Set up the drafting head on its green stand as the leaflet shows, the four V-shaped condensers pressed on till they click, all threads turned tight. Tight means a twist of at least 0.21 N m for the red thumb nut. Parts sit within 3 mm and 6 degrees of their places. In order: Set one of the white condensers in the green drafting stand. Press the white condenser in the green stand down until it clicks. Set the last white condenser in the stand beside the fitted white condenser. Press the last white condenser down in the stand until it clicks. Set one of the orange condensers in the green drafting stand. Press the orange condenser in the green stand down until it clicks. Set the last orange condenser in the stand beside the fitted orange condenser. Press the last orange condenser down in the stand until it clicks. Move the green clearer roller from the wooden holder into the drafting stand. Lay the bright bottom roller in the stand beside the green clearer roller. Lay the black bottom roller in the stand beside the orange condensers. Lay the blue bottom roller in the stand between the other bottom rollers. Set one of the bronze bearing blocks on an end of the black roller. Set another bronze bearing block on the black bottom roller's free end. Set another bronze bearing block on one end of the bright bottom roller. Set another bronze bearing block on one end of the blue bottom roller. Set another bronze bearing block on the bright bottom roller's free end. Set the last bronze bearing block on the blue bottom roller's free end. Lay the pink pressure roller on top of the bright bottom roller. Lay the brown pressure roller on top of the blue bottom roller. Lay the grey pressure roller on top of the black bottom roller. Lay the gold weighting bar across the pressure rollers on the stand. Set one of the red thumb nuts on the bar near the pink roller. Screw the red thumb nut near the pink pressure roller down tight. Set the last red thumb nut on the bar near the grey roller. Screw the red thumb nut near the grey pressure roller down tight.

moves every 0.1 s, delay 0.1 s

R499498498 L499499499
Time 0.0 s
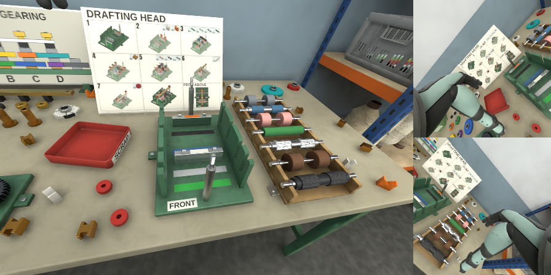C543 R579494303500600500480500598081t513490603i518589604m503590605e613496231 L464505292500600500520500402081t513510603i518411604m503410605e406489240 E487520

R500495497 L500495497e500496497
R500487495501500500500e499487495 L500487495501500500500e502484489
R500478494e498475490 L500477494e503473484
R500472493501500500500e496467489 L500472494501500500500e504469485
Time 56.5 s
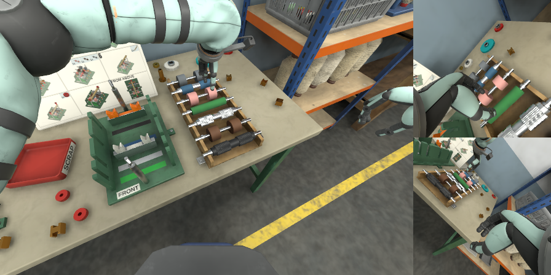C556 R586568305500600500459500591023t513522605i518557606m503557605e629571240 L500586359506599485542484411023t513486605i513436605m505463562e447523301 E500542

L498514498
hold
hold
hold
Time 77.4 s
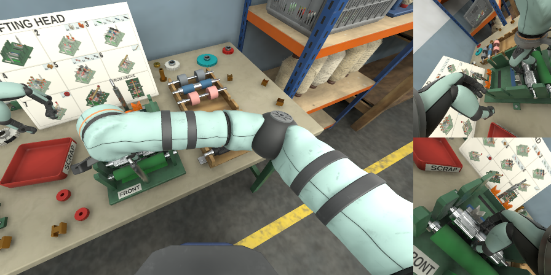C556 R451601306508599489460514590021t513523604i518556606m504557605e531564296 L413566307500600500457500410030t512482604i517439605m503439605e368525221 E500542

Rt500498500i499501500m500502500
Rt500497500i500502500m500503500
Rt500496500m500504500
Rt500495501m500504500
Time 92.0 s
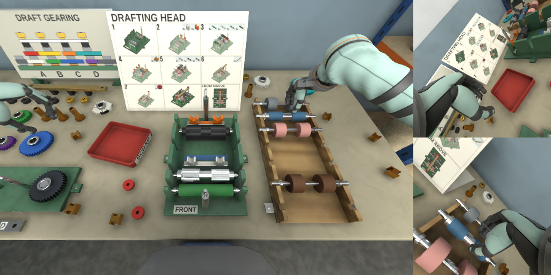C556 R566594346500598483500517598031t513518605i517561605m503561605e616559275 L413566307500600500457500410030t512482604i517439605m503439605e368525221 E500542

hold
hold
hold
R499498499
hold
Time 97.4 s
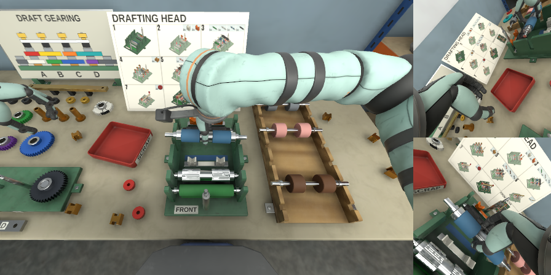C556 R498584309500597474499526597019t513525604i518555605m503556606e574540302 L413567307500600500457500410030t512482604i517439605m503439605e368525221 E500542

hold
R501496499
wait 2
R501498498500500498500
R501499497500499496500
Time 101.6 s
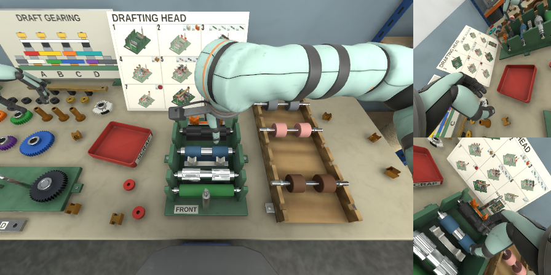C556 R507575309504597477494523597031t512517605i518561605m503561605e582534299 L398570323501600499426500433030t512482604i517439605m503439605e369522236 E500542

R546469496503494501500e545492479 L488544512501509501500
R554483495504493501500e553504472 L492547507501506501500
R557492495504493501500e557513465 L494545506501505501500
R558497496504493501500e556519458 L496536504500504501500
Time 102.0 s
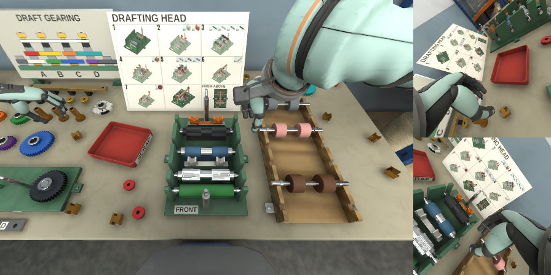C556 R529567308504599484484517597031t512517605i518561605m503561605e604535287 L394590328500600500419500441030t512482604i517439605m503439605e370524247 E500542

R559499497505492500500e552519450 L497524503500503501500
R559500496505492500500e547515442 L499511501
R557500495504493501500e542506434
R545499496503495501500e530499443
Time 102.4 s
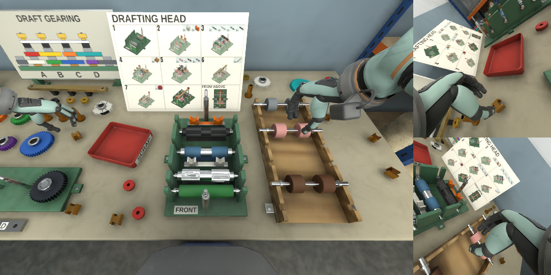C556 R553567307503600491473509596031t512517605i518561605m503561605e626540261 L392598329500600500417500444030t512482604i517439605m503439605e371526250 E500542

R533499497502496500500e517490456
R528500498502496500500e511482457
R527499498502496501500e508486460
R529499497502495501500e508517473
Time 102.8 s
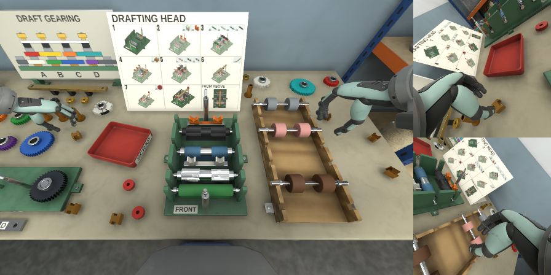C556 R567567307502600495466505594031t512517605i518561605m503561605e632534241 L392598329500600500417500444030t512482604i517439605m503439605e371526251 E500542

R537499496503495501500
R543500496503496501500
R538500497502496501500
R527500497501497501500
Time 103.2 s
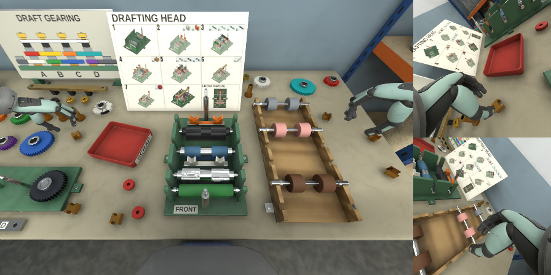C556 R582567306499600499459500591031t512517605i518561605m503561605e634554233 L392597329500600500417500444030t512482604i517439605m503439605e370525251 E500542

R514499497501499500500
hold
R500499499500500499500
hold
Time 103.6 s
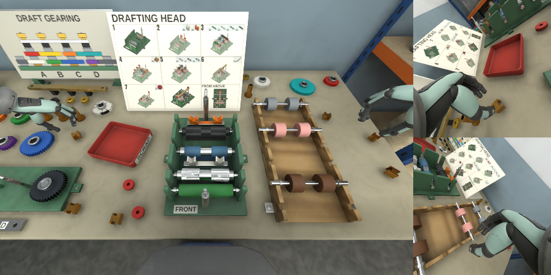C556 R586567306499600500458500591031t512517605i518561605m503561605e634557231 L392597329500600500417500444030t512482604i517439605m503439605e371525251 E500542

L500501499
L499512500500501499500
L499523501
L500526501501501500500
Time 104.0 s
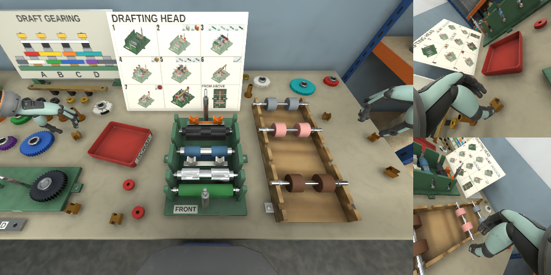C556 R586567306500600500458500591031t512517605i518561605m503561605e634557232 L392603329501600500417500444030t512482604i517439605m503439605e371527253 E500542

L500522499
L500512498500500500500
hold
hold
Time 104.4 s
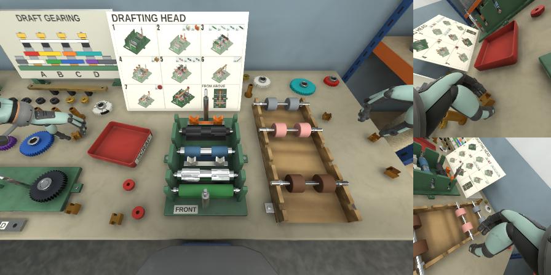C556 R586567306500600500458500591031t512517605i518561605m503561605e634557231 L392610329501600500417500445030t512482604i517439605m503439605e371530255 E500542

hold
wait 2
L499498500
hold
hold
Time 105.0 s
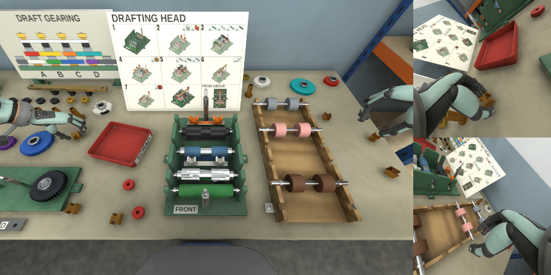C556 R586567306500600500458500591031t512517605i518561605m503561605e634557231 L392609329500600500417500445030t512482604i517439605m503439605e371530255 E500542

hold
Lt500496500i500504500m501504500
hold
Li500505500m500504500
Lt500497500i500505500m500504500
Lt500497500i500505500m500504500
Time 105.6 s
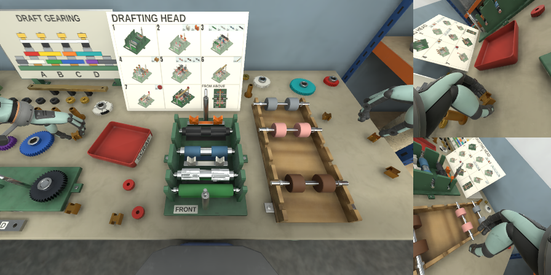C556 R586567306500600500458500591031t512517605i518561605m503561605e634557231 L392609329500600500417500445022t512478604i517444605m504443605e371530255 E500542

Li500505500m500504500
Lt500502500i501500500m500504500
Lt500498500i500502500m500500499
Lt501493498i500504498m500500499
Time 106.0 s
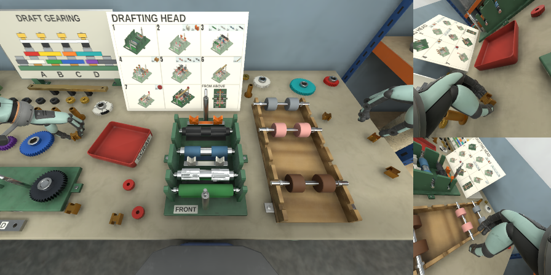C556 R586567306500600500458500591031t512517605i518561605m503561605e634557231 L392609329500600500417500445019t512479604i518446606m504447605e371530255 E500542

Lt501488497i500507498m500501499
L500490499e498503498
L500477499m500503499
L500463498i499507498
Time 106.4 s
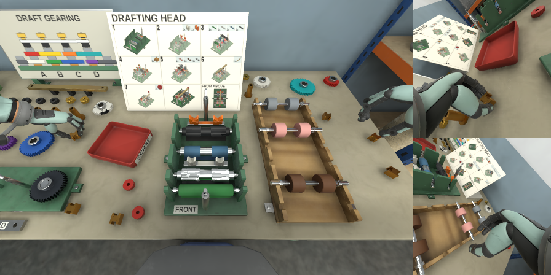C556 R586567306500600500458500591031t512517605i518561605m503561605e634557231 L392607329500600500417500445017t513476604i518447605m503446605e370530253 E500542

L501450499
L509447499500502500500
L520450498500504500500
L534462498500507500500
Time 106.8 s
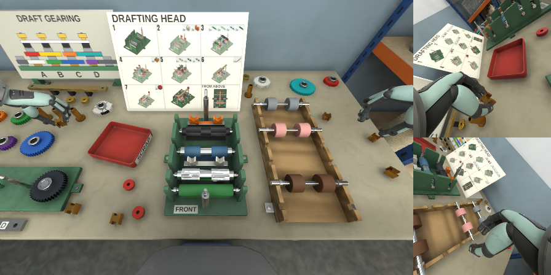C556 R586567306500600500458500591031t512517605i518561605m503561605e634557232 L395586329500600500416500446017t513476604i517447605m503446605e370525248 E500542

L547478498500509500500
L555490498500511499500
L557496497500511499500
L557498497500511500500e511496525
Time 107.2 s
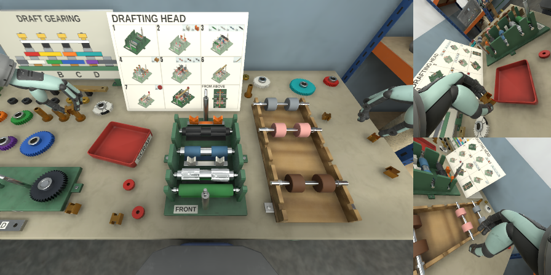C556 R586567306500600500458500591031t512517605i518561605m503561605e634557231 L415578329500600500409500459017t513476604i517447605m503446605e372524254 E500542

L557498497500511500500
L557498497500512499500
L557498497500512499500
L556499497500511499500
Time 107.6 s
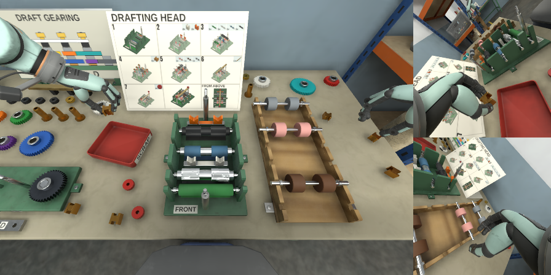C556 R586567306500600500458500591031t512517605i518561605m503561605e634557231 L441578328500600500403500476017t513476604i517447605m503446605e379522266 E500542

L556499497500511499500e525498534
L555499497500511500500e529496534
L555499497500511500500e532499534
L545503497500509499500e527504527
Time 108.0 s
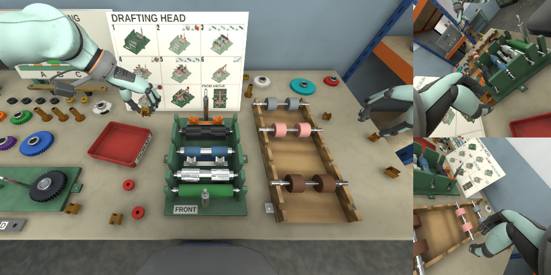C556 R586567306500600500458500591031t512517605i518561605m503561605e634557231 L465578327499600500400499492017t513476604i517447605m503446605e391522281 E500542

L529507498501505499500e518507518
L513506499501503499500e511503510
L503502498e504503504
Le502501502
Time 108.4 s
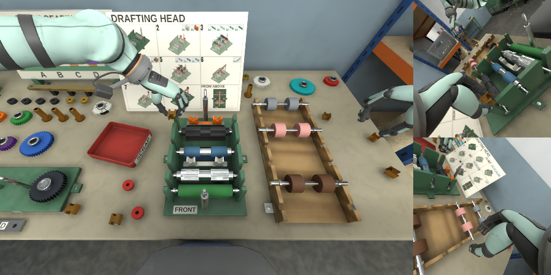C556 R586567306500600500458500591031t512517605i518561605m503561605e633557231 L477581327500600500400500500017t513476604i517447605m503446605e396523286 E500542

hold
hold
hold
hold
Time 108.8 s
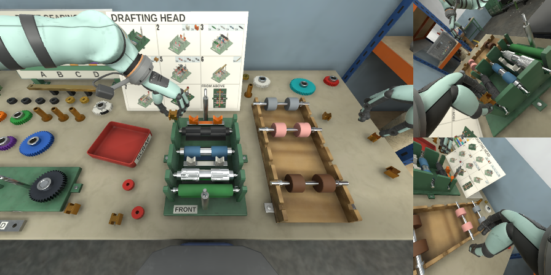C556 R586567306500600500458500591031t512517605i518561605m503561605e634557231 L477581326500600500400500500017t513476604i517447605m503446605e396522286 E500542

hold
L498499498
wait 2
L499499499
L500501500498500499500
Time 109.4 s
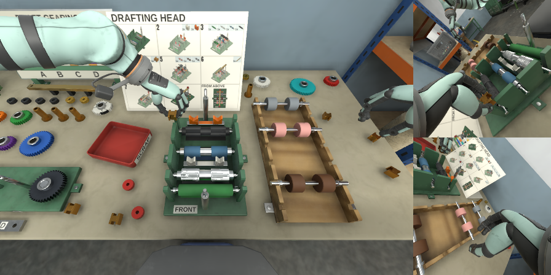C556 R586567306500600500458500591031t512517605i518561605m503561605e634557231 L477581326500600500400500500017t513476604i517447605m503446605e396522286 E500542

L501504501497499499500
L500506501
L499505500
L499505499
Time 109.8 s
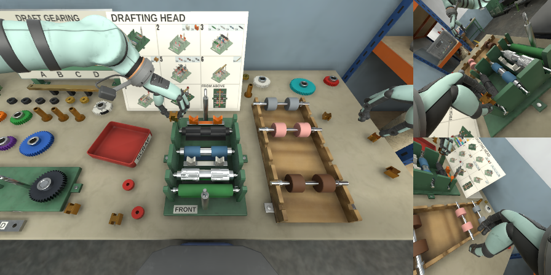C556 R586567306500600500458500591031t512517605i518561605m503561605e634557231 L477584327501600497400501499017t513476604i517447605m503446605e397524287 E500542

L500507499
L499510499
L499514499500500501500
L499516499
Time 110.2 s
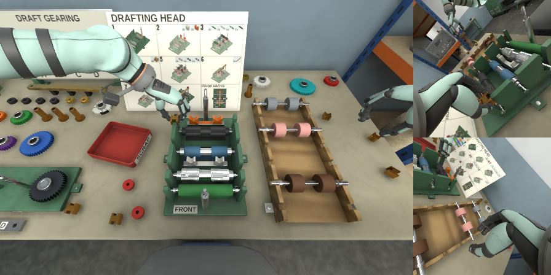C556 R586567306500600500458500591031t512517605i518561605m503561605e633557231 L477588327501600497400501499017t513476604i517447605m503446605e397527288 E500542

L498516499500500501500
L498513499
L499509498
L499504498
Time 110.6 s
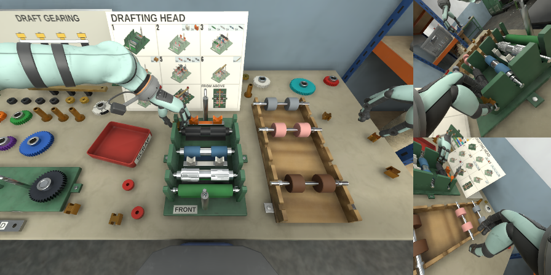C556 R586567306500600500458500591031t512517605i518561605m503561605e633557231 L477595327500600497400500499017t513476604i517447605m503446605e397530289 E500542

L499500499501500498500t500491498
hold
hold
hold
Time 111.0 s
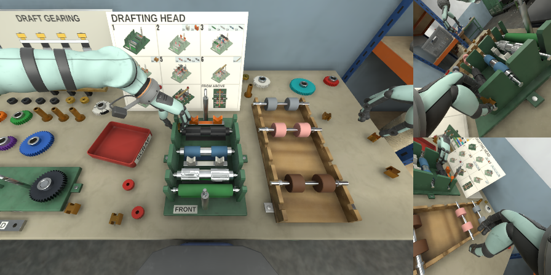C556 R586567306500600500458500591031t512517605i518561605m503561605e634557231 L477596327501600498400501499017t512476604i517447605m503446605e397531289 E500542

Lt500493499i500505499m500502500
Lt500498500i500502500m500501500
Lt500501500i500499500m500499500
Lt500501500i500499500
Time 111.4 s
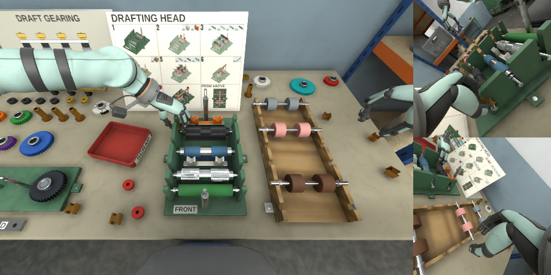C556 R586567306500600500458500591031t512517605i518561605m503561605e634557231 L477596327501600498400501499018t512477604i518447606m503446605e397531289 E500542

Lt500502500i500498500m500498500
Lt500502500i500498500m500497500
Li500498500m500498500
Lt501500500
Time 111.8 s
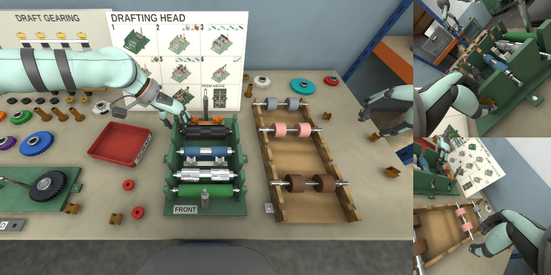C556 R586567306500600500458500591031t512517605i518561605m503561605e634557231 L477596327501600498400501499022t512479604i518444606m503443605e397531289 E500542

hold
Li500498500m500499500
R500497500500499500500 L499497499t500501500
R502492506500496500500 L498487499t500501500
R506488514500493500500 L496474498500499500500
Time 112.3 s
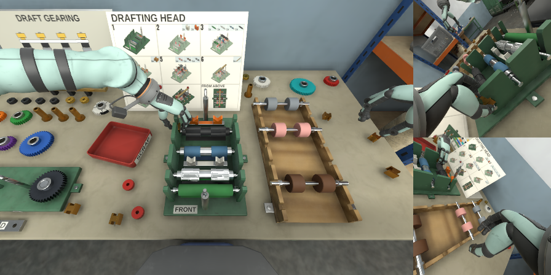C556 R586566306500600500457500590031t512517605i518561605m503561605e634556232 L477595327501600498400501500024t513479604i518442606m503442605e396530288 E500542

R512491528500486500500e497492524 L492460497500496500500e494478489
R518496541500479500500e494496535 L487451495500493500500e490473484
R522499548501477500500e489500546 L478450492500489500500e483474474
R522502548501477500500e484506552 L468457489499484500500m500499500
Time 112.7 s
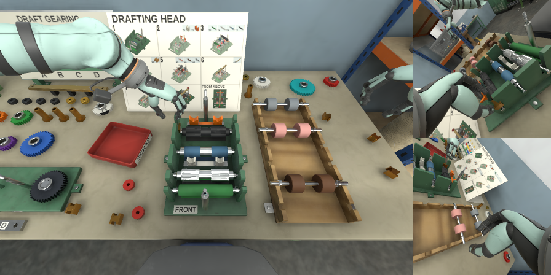C556 R593564321499600499436500577031t512517605i518561605m503561605e631553247 L472577326501600498400501491025t512480604i518442606m503442605e391519280 E500542

R519512545501478499500e479513552 L457471486499479500500
R515524540501480499500 L449485483500475501500
R511536532501484499500 L445494481500473501500
R509544524501488499500 L444498481500473501500
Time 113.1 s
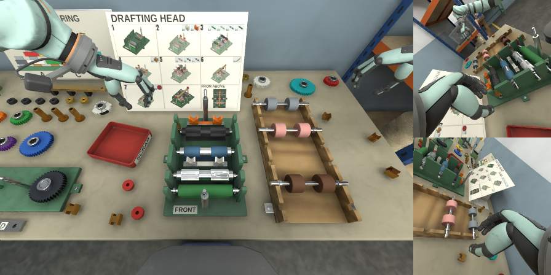C556 R601572340499600499415499553031t512517605i518561605m503561605e622559266 L453567319501600499409501459026t512480604i518442606m503441605e377516258 E500542

R508548518501490499500 L445499481500472501500
R506547515501492499500 L446499482500472501500
R504538512501494498500 L446499482500473501500
R503527508501496498500 L448500483499475502500
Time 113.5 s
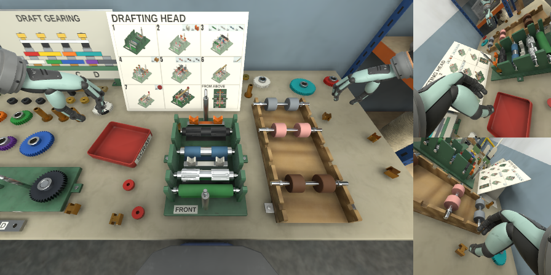C556 R605592348499600499409499541031t512517605i518561605m503561605e615567273 L429566312501600500434501425026t512480604i518442606m503441605e368522233 E500542

R501513503 L458500486499479502500
L471499490499485501500
R500499499500500500500 L485499494500492501500
R500499499 L495499498
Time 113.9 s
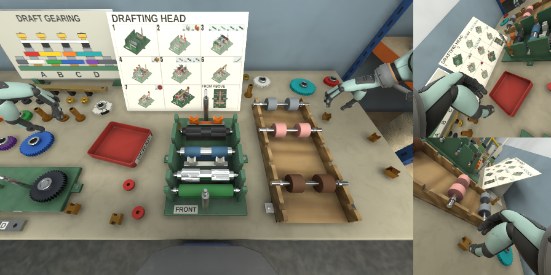C556 R606598350500600500408500538031t512517605i518561605m503561605e613568275 L414567307500600500457500410026t512480604i518442606m503441605e368525221 E500542

hold
hold
hold
hold
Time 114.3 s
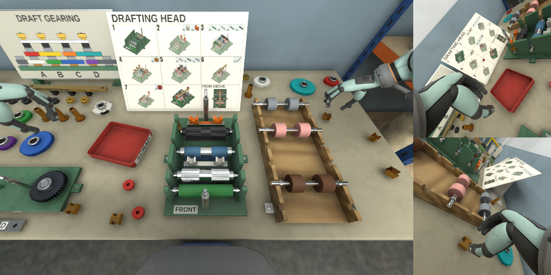C556 R606598350500600500408500538031t512517605i518561605m503561605e613568275 L413567307500600500457500410026t512480604i518442606m503441605e368525221 E500542

hold
R499498498 L501499499
hold
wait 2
R500511498
